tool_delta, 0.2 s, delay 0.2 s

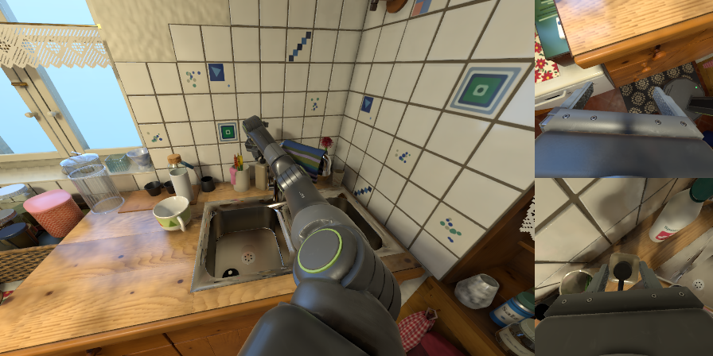R -21 388 780, 17 90 40, 93 0 -38, 55. L -619 542 27, 11 84 53, 97 1 -23, 110. Camera 555, 0 53 84, 100 0 0

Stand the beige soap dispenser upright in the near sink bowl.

R500499500500500500460 L500500500500500500500
